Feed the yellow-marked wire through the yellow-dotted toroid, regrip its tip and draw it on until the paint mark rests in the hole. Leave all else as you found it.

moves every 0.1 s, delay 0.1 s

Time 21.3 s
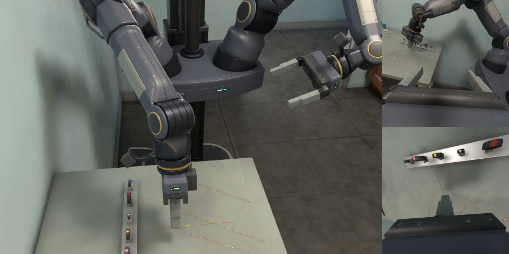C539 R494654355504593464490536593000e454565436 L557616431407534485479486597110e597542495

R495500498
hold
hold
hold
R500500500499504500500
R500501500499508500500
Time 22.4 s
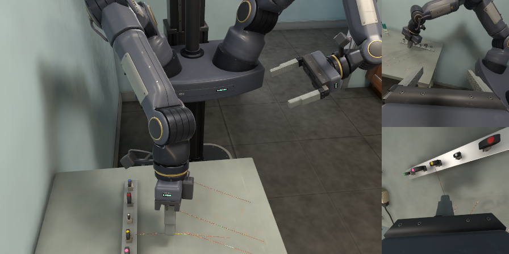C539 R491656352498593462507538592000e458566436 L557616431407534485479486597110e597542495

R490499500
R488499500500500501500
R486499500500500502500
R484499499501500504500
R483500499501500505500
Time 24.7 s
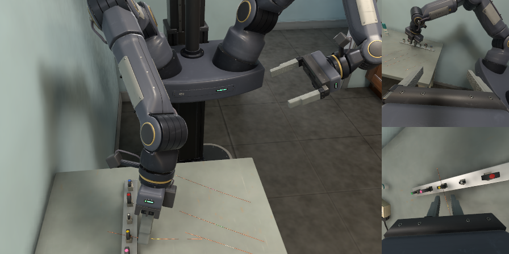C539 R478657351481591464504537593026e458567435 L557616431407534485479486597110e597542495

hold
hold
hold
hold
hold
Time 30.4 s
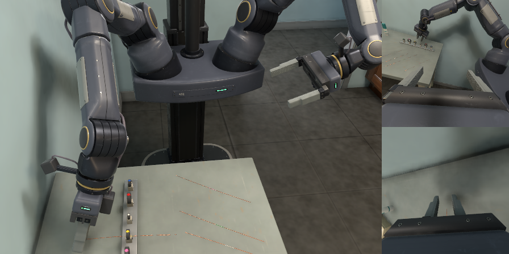C539 R445657346473588461489537592039e445567436 L557616431407534485479486597110e597542495

R500498502
R500494503500500501500
R501488504
R504479506500501502500
R507471509500501502500
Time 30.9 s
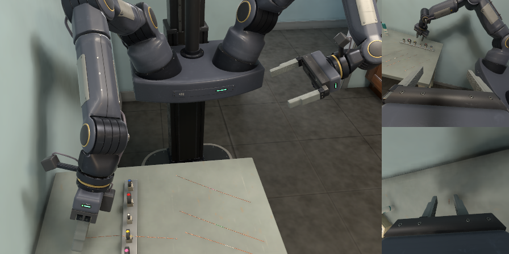C539 R445655347473588461489537592040e445566437 L557616431407534485479486597110e597542495

R514466510499501502500
R519465511499501502500
R526467511500501502500
R530468512500501502500
R531473511
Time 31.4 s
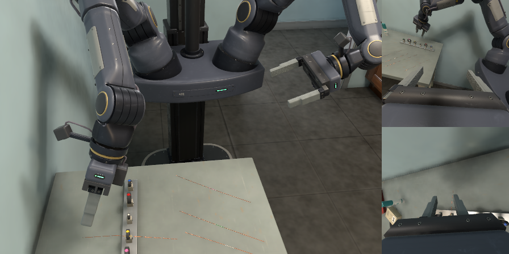C539 R453639352469587461489537592040e449556443 L557616431407534485479486597110e597542495

R527479509500500501500
R519486506
R512491504
R505496502
hold
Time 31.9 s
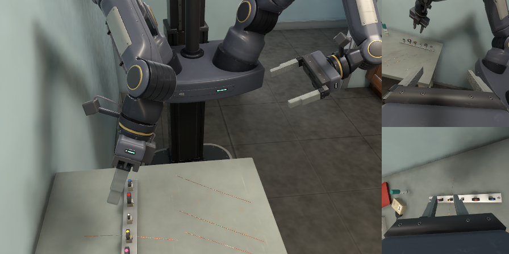C539 R465630356467586461489537592040e454552446 L557616431407534485479486597110e597542495

hold
hold
hold
hold
hold
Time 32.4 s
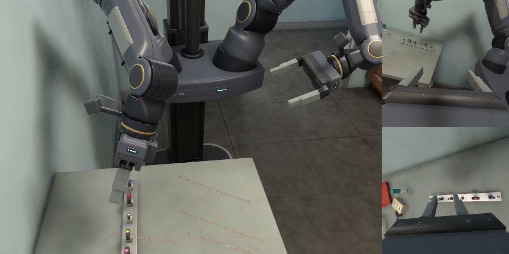C539 R466630355467586461489537592040e454552446 L557616431407534485479486597110e597542495

hold
hold
hold
hold
hold
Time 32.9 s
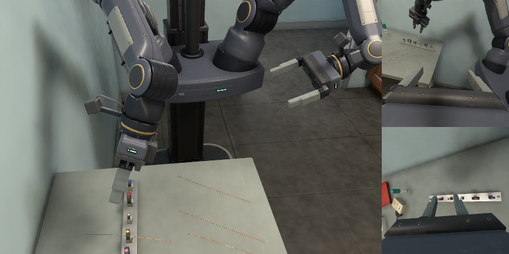C539 R466630355467586461489537592040e454552446 L557616431407534485479486597110e597542495

hold
hold
hold
hold
hold
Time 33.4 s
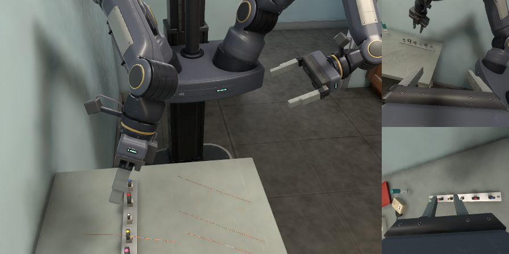C539 R466630355467586461489537592040e454552446 L557616431407534485479486597110e597542495

done
